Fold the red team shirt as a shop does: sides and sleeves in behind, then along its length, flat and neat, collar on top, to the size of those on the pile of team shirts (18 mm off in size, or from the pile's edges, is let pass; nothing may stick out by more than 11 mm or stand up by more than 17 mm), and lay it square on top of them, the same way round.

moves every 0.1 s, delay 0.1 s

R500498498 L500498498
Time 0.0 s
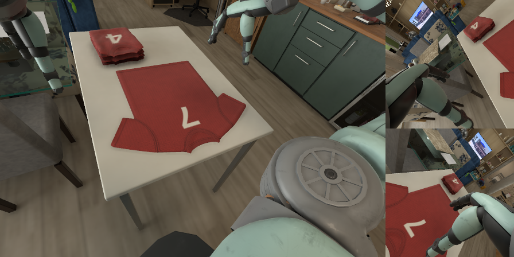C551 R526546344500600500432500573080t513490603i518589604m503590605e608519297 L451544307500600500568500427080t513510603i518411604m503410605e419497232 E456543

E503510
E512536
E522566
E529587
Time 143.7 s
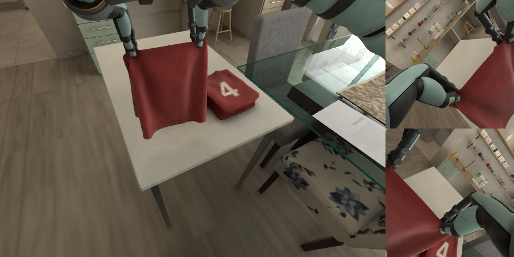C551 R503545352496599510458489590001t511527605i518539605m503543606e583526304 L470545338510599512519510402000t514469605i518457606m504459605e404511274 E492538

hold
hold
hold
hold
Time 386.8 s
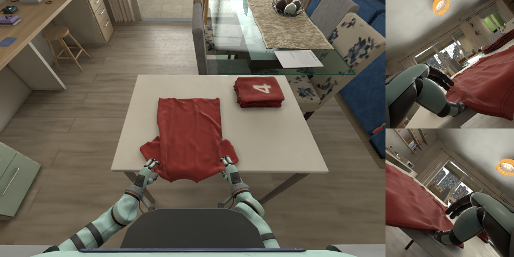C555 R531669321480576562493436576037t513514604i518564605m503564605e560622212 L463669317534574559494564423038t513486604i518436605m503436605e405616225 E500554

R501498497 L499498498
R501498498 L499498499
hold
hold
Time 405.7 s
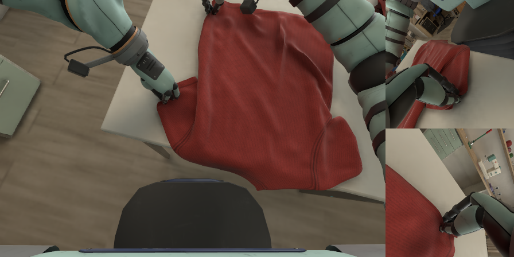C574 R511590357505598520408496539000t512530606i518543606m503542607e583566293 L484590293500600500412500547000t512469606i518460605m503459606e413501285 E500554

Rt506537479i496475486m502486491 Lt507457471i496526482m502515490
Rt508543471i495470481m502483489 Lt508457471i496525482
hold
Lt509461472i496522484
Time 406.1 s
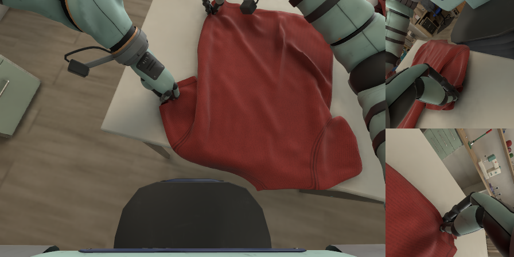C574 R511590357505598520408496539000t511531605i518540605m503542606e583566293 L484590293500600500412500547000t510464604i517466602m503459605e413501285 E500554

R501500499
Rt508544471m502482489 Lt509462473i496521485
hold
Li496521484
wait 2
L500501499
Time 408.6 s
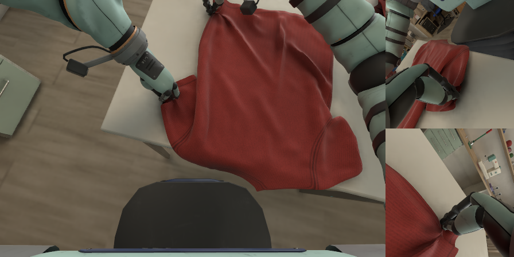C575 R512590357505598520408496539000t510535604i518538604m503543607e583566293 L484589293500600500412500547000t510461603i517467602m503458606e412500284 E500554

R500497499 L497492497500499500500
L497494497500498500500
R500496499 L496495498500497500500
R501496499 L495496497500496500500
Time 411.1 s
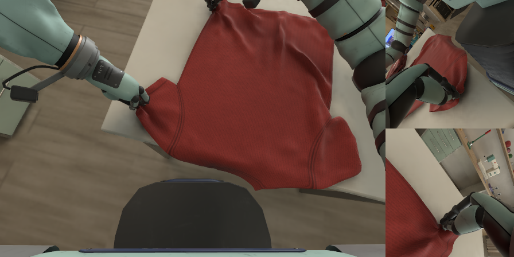C575 R512587357505598520408496539000t510535604i518538604m503543607e584564293 L470585286500600499403500524000t510461603i517467602m503458606e396498269 E500554

R502496498500500501500 L504492498e500502501
R503495499 L506489498500500501500e499502501
R504494499501500502500 L508486497500500502500e501499501
R504493498 L510483497e503499502
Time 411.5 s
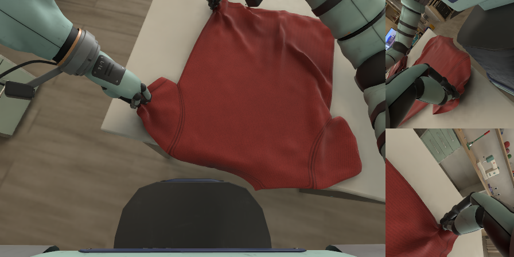C575 R513585357503598521408494539000t510535604i518538604m503543607e585564293 L473581286498600499403498524000t510461603i517467602m503458606e396496269 E500554

R505493497501500502500 L511483496499500502500e503499503
R505492498501500502500 L511483496e505499504
R505494498501499502500 L512483496499499501500e507496503
R505494498501499502500 L513484496499499502500e510493504
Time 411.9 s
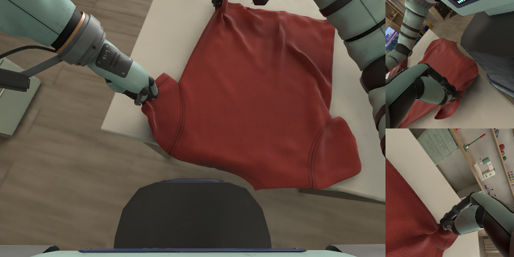C574 R515583357500598522408492539000t510535604i518538604m503543607e587564292 L477575285496600498403496524000t510461603i517467602m503458606e397496269 E500554

R506494497501500502500 L513486496499500502500e512493505
R506494497501500502500 L514486496499500502500
R506495498501500503500 L514487496
R506495498501499503500 L514488496499500502500
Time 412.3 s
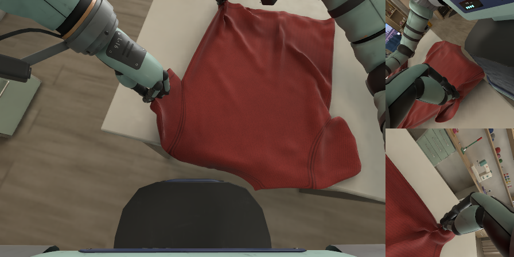C574 R517581356496597524408487538000t510535604i518538604m503543607e590564290 L483568283492600497403493523000t510461603i517467602m503457606e403490270 E500554

R506495498501499502500 L514488495499499502500
R506495497501500502500 L516488495499499502500
R506495497501500502500 L516489495499499502500
R507495497501499502500 L517489495499499502500
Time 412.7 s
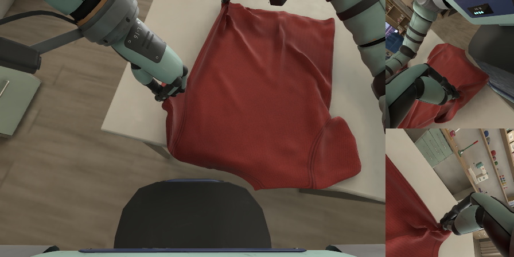C574 R520580355493597525409484537000t510535604i518538604m503543607e593565289 L490564282488599495403490522000t510461603i517467602m503457606e410486271 E500554

R507496497501499502500 L517489495499499503500
R507496497501499502500 L517490495499499503500
R506496498501500503500 L517491495499499502500
R506496498501500503500 L517492495499499502500
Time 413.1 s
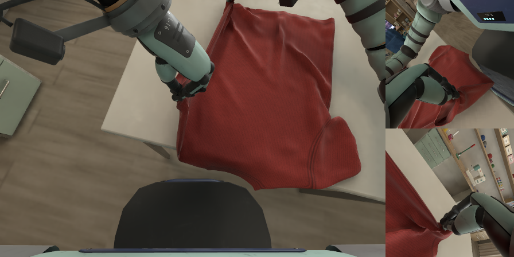C574 R523579355489596527409480536000t510535604i518538604m503543607e596566287 L497560280484598493403486521000t510461603i517467602m503457606e419482272 E500554

R506497497501499502500 L517494495499499502500
R507497497501499502500 L517495495499499502500
R506498497501500502500 L517496495499499502500
R506499497501500503500 L517498495499500502500
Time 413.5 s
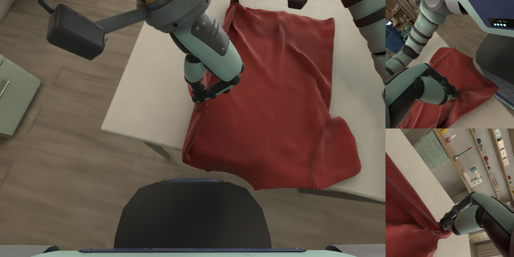C574 R525578354486595528409476535000t510535604i518538604m503543607e598567284 L505558278480598491404483520000t510461603i517467602m503457606e427480273 E500554

R506499498501499503500 L517500495499500502500
R506499498501499502500 L516502495499499502500
R506500497501499502500 L516503495500499502500
R506500497502499503500 L517505495500500502500
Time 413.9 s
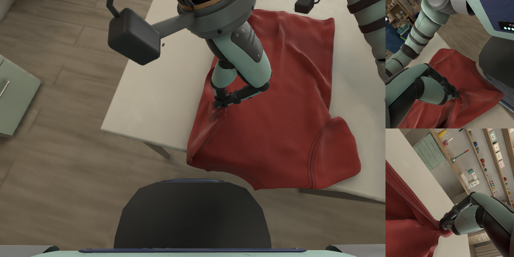C574 R528578353483594529410473534000t510536604i518538604m503543607e600568283 L512559277477597489404480520000t510460603i517467602m503457606e434479274 E500554

R506500497502499503500 L517507494500500502500
R505501497501500503500 L517508495500499502500
R505501498501500503500 L516508495500499502500
R505501498501499503500 L515509495500499502500
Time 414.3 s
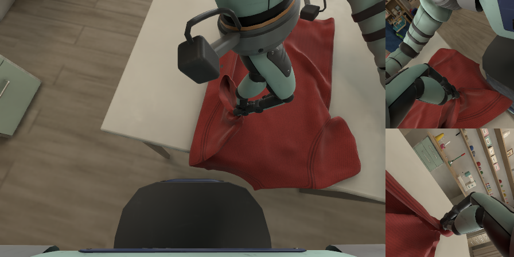C574 R531579353477592531411467532000t510536604i518538604m503543607e603571279 L520563275473596489405475519000t510460603i517467602m503457606e447480276 E500554

R505501497501499502500 L515510495500500502500
R505501498501499502500 L515510495500500502500
R505502498501499503500 L514510495500500502500
R504502498502500503500 L514511496
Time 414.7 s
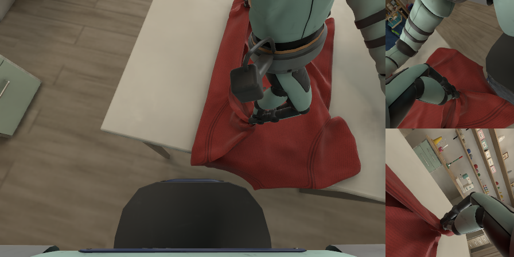C574 R533581352473591532412463531000t509536604i518538604m503543607e604574276 L527568273469594488406472519000t510460603i517467602m503457606e457482276 E500554

R503502497502500503500 L513512496500500501500
R503502497501499503500 L512512495
R504503498501499502500 L512513495501500501500
R504503498501499502500 L512514496
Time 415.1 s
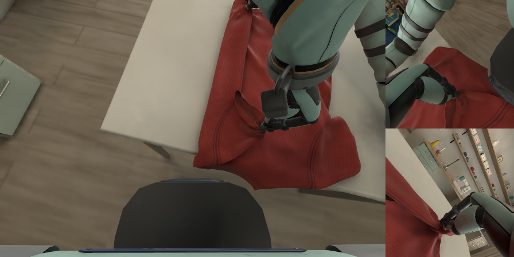C574 R535582352469589534414459529000t509536604i518538604m503543607e605576274 L533574271467594488407470519000t510460603i517467602m503457606e465486276 E500554

R503503498501499503500 L511514496
R502503498501500503500 L510514496500500500500
R502506497501500502500 L509513497
R501497499500500500500 L496493500
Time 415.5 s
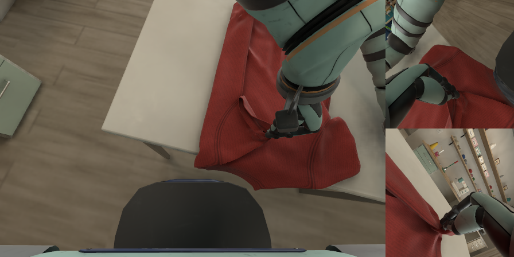C574 R536583352467588535414457528000t509536604i518538604m503543607e606578273 L538581270466593488407469520000t510460603i517467602m503457606e473490277 E500554

hold
hold
R501498500 L501498499
hold
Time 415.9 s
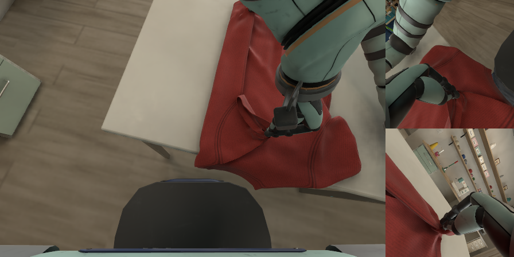C574 R537583352467588535414457528000t509536604i518538604m503543607e606578273 L536578271467594489407469519000t510460603i517467602m503457606e470488277 E500554

hold
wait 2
R499498499e503493501
Re514475502
Re521459503
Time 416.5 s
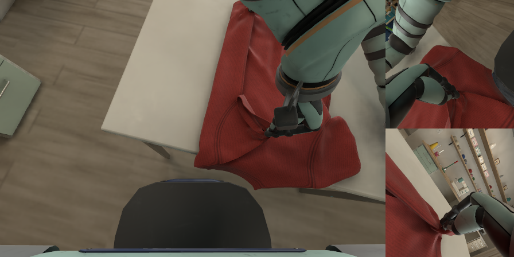C574 R536583352467588534414457528000t509536604i518538604m503543607e609573273 L536578271467594489407469519000t510460603i517467602m503457606e470488277 E500554

Re519454503
Re513456504
Re507459505
Re503463505
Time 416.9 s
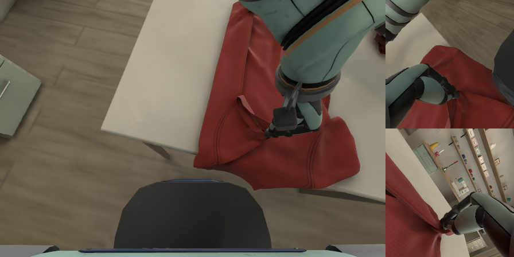C574 R536583352467588535414457528000t510536604i518538604m503543607e615557274 L536578271467594489407469519000t510460603i517467602m503457606e469488277 E500554

Re500467505
Re498470505
Re496474506
Re495476505
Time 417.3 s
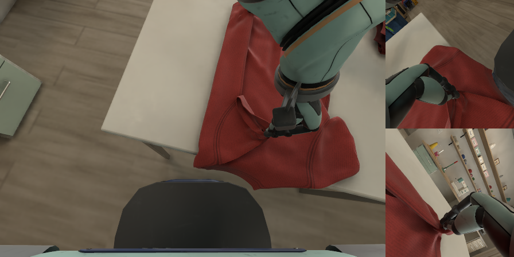C574 R536583352467588535414457528000t510536604i518538604m503543607e615539276 L536578271467594489407469519000t510460603i517467602m503457606e469488277 E500554

Re494479505
Re494484505
hold
hold
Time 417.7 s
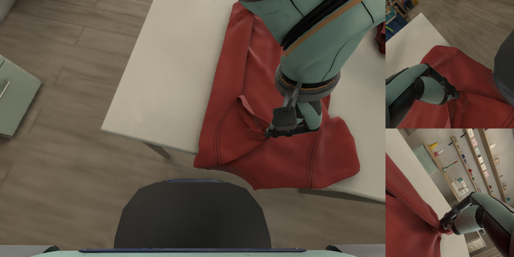C574 R536583352467588535414457528000t510536604i518538604m503543607e614531277 L536578271467594489407469519000t510460603i517467602m503457606e469488277 E500554

hold
hold
hold
Le495507509
Le492513515
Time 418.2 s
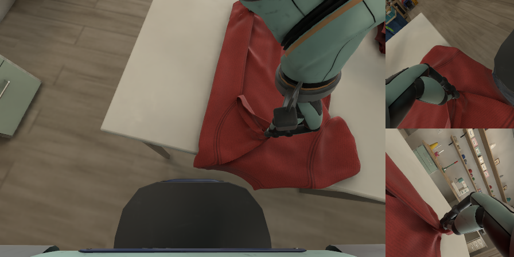C574 R536583352467588535414457528000t510536604i518538604m503543607e614531277 L536578271467594489407469519000t510460603i517467602m503457606e469489278 E500554

Le491516517
Le493514514
L501499499
R500499498500500499500 L502500498
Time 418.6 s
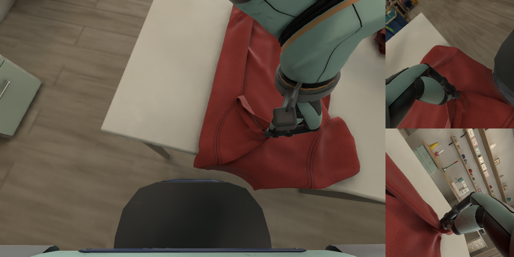C574 R536583352467588534414457528000t510536604i518538604m503543607e614531277 L536578271467594489407469519000t510460603i517467602m503457606e466493282 E500554

R500500498 L504502497
R500500499499500498500 L505503498
R501501499499501498500 L506504498
R500501499499501497500e498503503 L505504498
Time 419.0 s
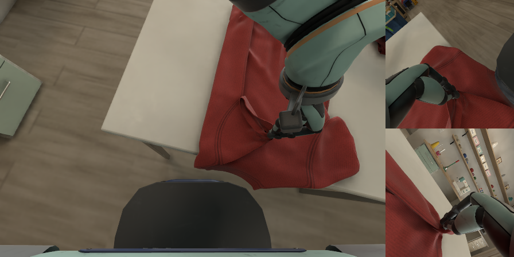C574 R537584352469589534413459529000t509537604i518538604m503543607e613530277 L539580270467594489407469519000t510460603i517467602m503457606e469495282 E500554

R500501498e498503503 L505505497
R501501498499500497500e498500502 L504506498
R501501499499501497500 L504506498
R500502499499501498500 L503506498
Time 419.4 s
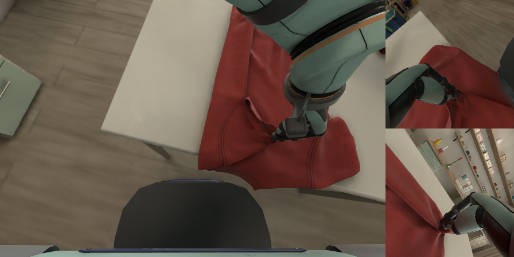C574 R537585351473591533412463530000t510537604i518538604m503543607e613530277 L541583270466594489407469519000t510460603i517467602m503457606e471496282 E500554

R500501498499500498500 L502506499
R500500498500500498500e499503502 L502505499
Re499505502 L501503498
R499499499500500499500 L500501499
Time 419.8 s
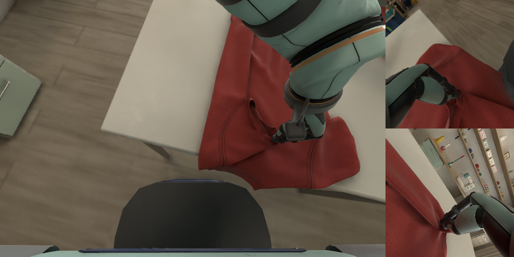C574 R538587351476592532411466531000t510537603i518538604m503543607e613529278 L542586269467594488407469519000t510460603i517467602m503457606e474498282 E500554

L499499499
hold
hold
hold
hold
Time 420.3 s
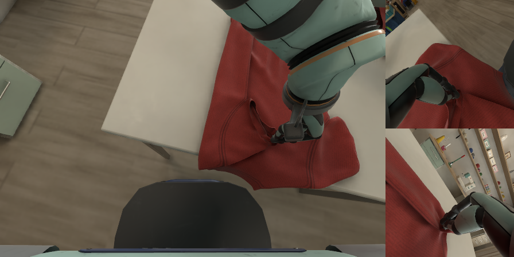C574 R538587351476592532411466531000t510537603i518538604m503543607e612529278 L542586270467594489407469519000t510460603i517467602m503457606e474499283 E500554

hold
hold
R498497499
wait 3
Rt509535478i496477485m502483490 Lt508468479i497517488m502515491
Rt506517490i499493495m501496495e500506501 Lt505485491i499503497m501503495
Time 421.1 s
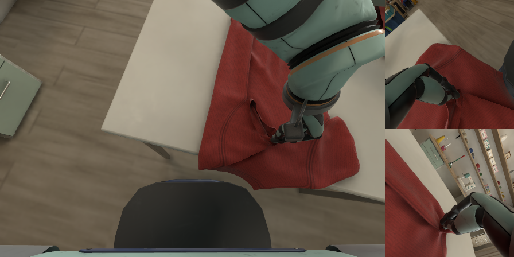C574 R538587351476592532411466531000t510537604i518538604m503543607e612529278 L542586270467594489407469519000t510460603i517467602m503457606e474499283 E500554

Rt504492500i500514502m500513500 Lt503511500i501483503m500487499
Rt503481501i501523502m501517499 Lt502523502i501474504m501483500
Rt503477502i496523501m501517499 Lt501528503i499476503m501483499
Ri497517499m501510498 Lt501521502
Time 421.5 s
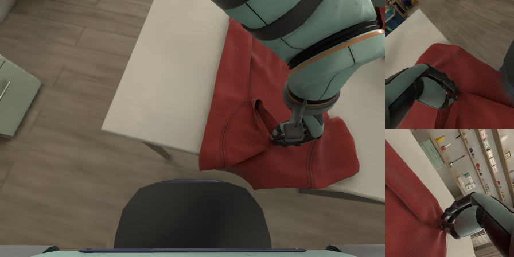C574 R538587351476592532411466531021t513523604i519556606m503558606e613530278 L542586270467594489407469519020t512476604i519445606m503442606e474499283 E500554

Rt500493500i498506499m500503499 Lt500508500m500496499
Rt500499500i500501500 Lt500501500
Li499499500m500501501
Rt500501500
Ri500499500 L498498499t500499500
R498498499 Lm500501500
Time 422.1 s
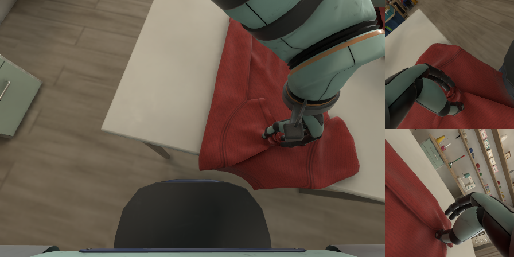C574 R538587351476592532411466531032t513517604i518562605m504561605e613530278 L542586270467594489407469519033t513484604i518439606m504438606e474499283 E500554

R498497499e499505502 L497498500
R498497499e500505501 L497498500
R498497499e499504502 L497498499
R498497499 L498497499
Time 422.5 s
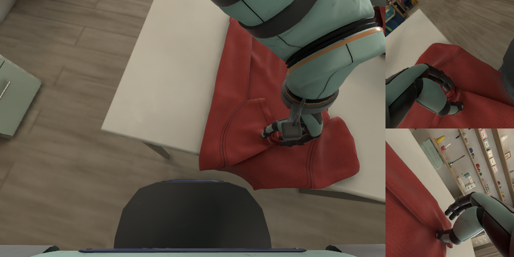C574 R537586351476592532411466531032t513517604i518562605m504561605e613531278 L542586270467594489407469519032t513483604i518439606m504438605e473498283 E500554

R498497499 L498497499
L498498499
R498497499 L498497499
R498494499 L499495499
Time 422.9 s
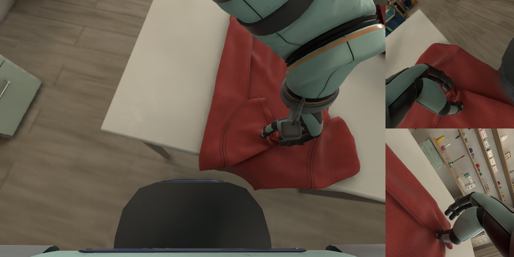C574 R537585351476592532411466531032t513517604i518562605m504561605e612530278 L541585270467594489407469519032t513483604i518439606m504438605e472498283 E500554

R499490499 L499491499
R499487499 L499487499
R499485498 L499485499
R499484498 L499485499
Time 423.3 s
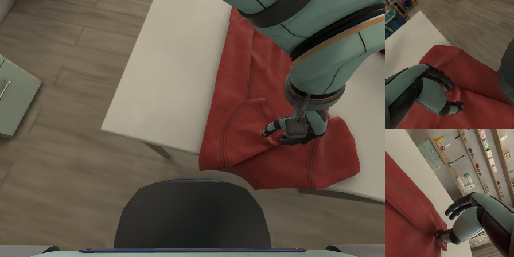C574 R537582351476592532411466531032t513517604i518562605m504561605e613528277 L541581270467594489407469519032t513483604i518439606m504438605e471495282 E500554

R499485499 L499486499
R499489499 L499489499
R499492499 L499493499
L499496499
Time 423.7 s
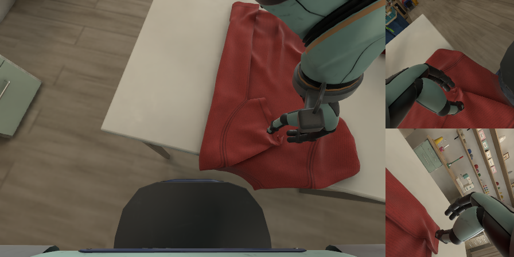C574 R537577351476592532411466531032t513517604i518562605m504561605e613526277 L541577270467594489407469519032t513483604i518439606m504438605e470494281 E500554

hold
hold
R500496497499500499500 L495497500501499499500
R502494495499499498500 L491495501501499498500
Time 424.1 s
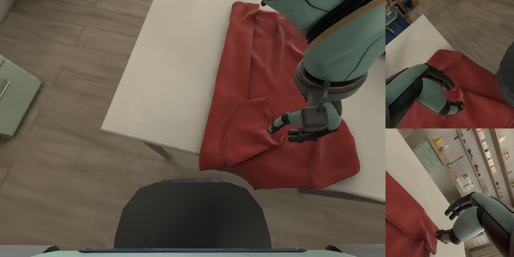C574 R537576351476592532411466531032t513517604i518562605m504561605e613526277 L541576270467594489407469519032t513483604i518439606m504438605e470493281 E500554

R504491492499498498500 L485493502501498497500
R506488490498497497500 L480491504502496496500
R508484487497496495500 L474488506503495495500
R509482484497495494500 L470486508503495494500
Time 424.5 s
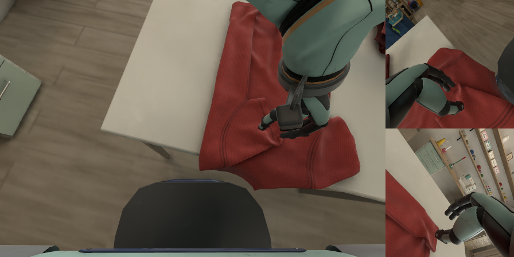C574 R540572348479593529409471528032t513517604i518561605m503561605e615522273 L534573272473596490404474514032t513483604i518439606m504438605e458487280 E500554

R509482482496495494500 L468486509503494494500
R509483481496494493500e501487492 L467487510504493494500
R507485481496494493500 L468487511504494493500
R504487480495494493500 L469488511504494493500
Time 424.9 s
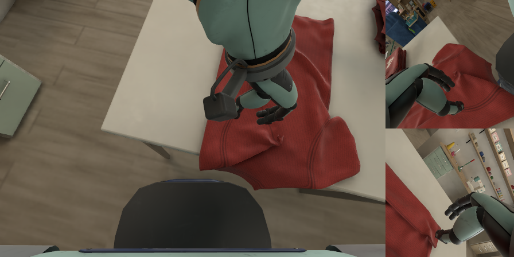C574 R544565340486596523404481522032t513517604i518561605m503561605e616516269 L520567277484598493401484504032t513483604i518439606m504438605e441481277 E500554

R502489480495495493500 L470490512504493493500
R499492480496495494500 L472492512503493493500
R496495480497494495500 L473494512503494494500
R495497480497494497500 L475496512504494494500
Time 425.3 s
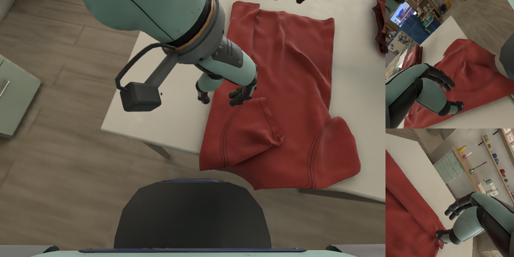C574 R546562332494599516401491515032t513517604i518561605m503561605e617513267 L508564282496600497400496493032t513483604i518439606m504438605e425479272 E500554

R494499479497494498500 L477497513505493496500
R493499478497494498500 L478498514505492499500
R493499478497494499500 L480498517504492501500
R493499478498494499500 L482499520504492501500
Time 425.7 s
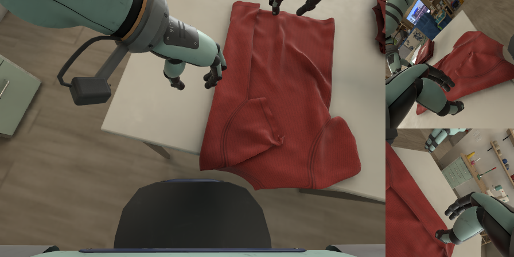C574 R544562324496599512400495507032t513517604i518561605m503561605e618513265 L500563288501600503401502483032t513483604i518439606m504438605e419477266 E500554

R491500477498494499500e499496499 L483499524505492501500
R490500476498494499500 L483499526505492501500
R489500475497494499500 L484499528505492501500
R488501475497494499500 L486500531505492500500
